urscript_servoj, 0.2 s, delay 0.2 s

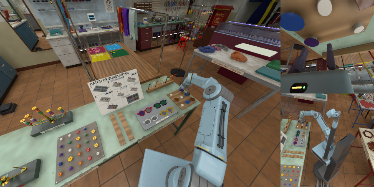R joints 17 68 31 57 -34 54 -47, 786 -8 60, 25 21 -94, -62 79 1, 53. Torso joints 550. Base. Head 15 46. Camera 18 205 713, 67 18 -72, 26 -97 0
servoj([0.2934, 1.1787, 0.5413, 0.9971, -0.6010, 0.9421, -0.8204])
rq_move(67)
set_torso([0.550])
set_base([0.000, 0.000, 0.0000])
set_head([0.2584, 0.8019])

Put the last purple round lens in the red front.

servoj([0.2952, 1.2660, 0.5778, 0.7959, -0.6252, 1.0761, -1.0442])
set_base([0.000, 0.000, -0.0001])
set_head([0.2556, 0.8021])
